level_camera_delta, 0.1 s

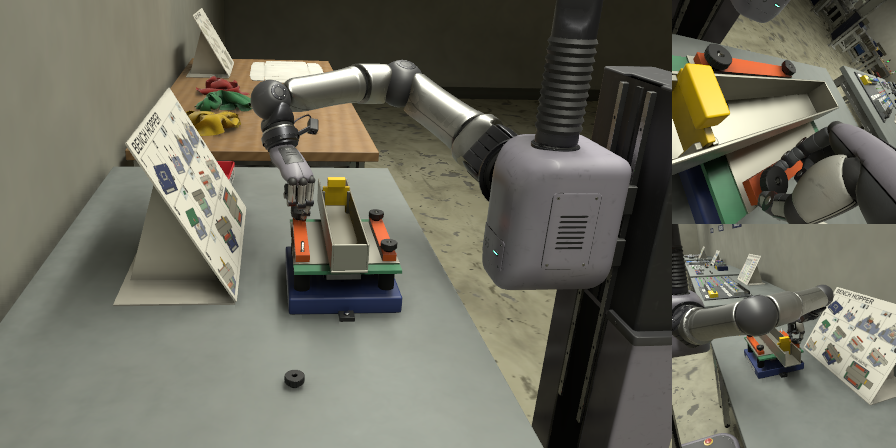R -48 413 1054, 0 100 1, 48 1 -88, 9, tips 10 24 104, 13 55 105, 5 37 59, -8 34 53. Base. Camera 522, 1 38 92, 100 -4 0

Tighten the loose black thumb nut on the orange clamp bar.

R501500499499577500491t507532485i506468484m500500498r500500498 B500500500
